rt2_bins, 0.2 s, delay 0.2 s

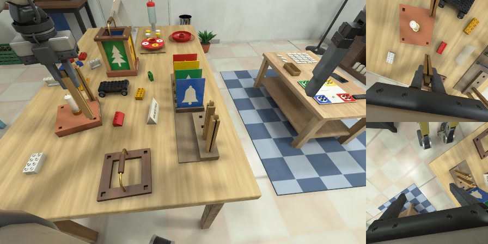R 366 -171 1111, 0 0 -100, 0 100 0, 110. L 395 423 998, 0 -1 -100, 57 -82 1, 20. Base. Head 16 48. Camera 116 22 1259, 64 18 -74, 28 -96 0

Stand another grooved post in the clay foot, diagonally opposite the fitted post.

0 128 128 128 128 128 128 0 117 163 128 129 128 132 228 128 128 128 128 128
